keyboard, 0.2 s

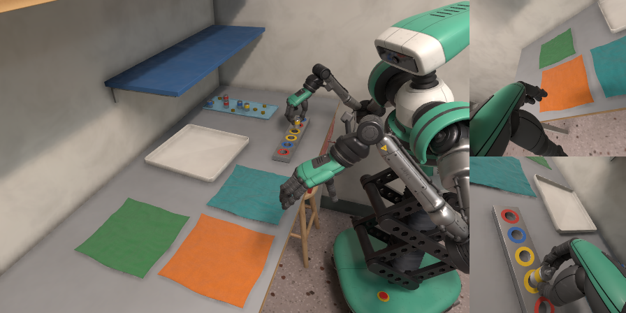R 232 681 1262, 0 100 0, -96 0 -29, 17, tips 15 30 124, 24 66 126, 6 60 125, -10 43 56, -22 42 51. L 153 536 601, 0 100 0, 100 0 -4, 96, tips 15 12 123, 21 -106 124, 4 -106 125, -12 -107 122, -28 -104 102. Base. Camera 760, -3 56 83, 100 5 0

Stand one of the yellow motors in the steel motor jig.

R> d1 f2 s1 x14
